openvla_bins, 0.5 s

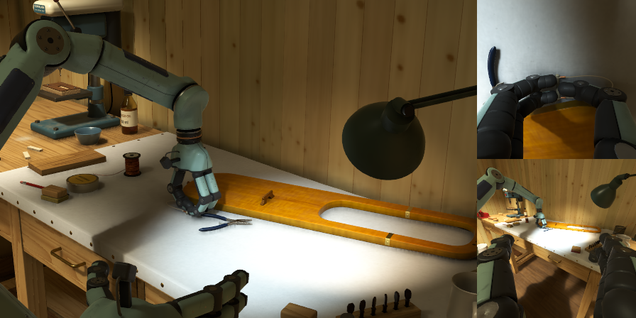R -90 154 871, 20 -24 95, 98 11 -18, 152, tips 0 -92 177, 15 90 178, -15 90 178. L -108 127 1688, 4 96 28, -74 -16 66, 0, tips 0 14 157, 15 -9 159, -15 -9 160. Camera 664, 1 -95 -32

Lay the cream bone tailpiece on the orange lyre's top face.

128 128 128 128 128 128 255 128 128 128 128 128 128 128 128 128 128 94 117 128 128 128 0 128 127 127 128 129 128 128 129 128
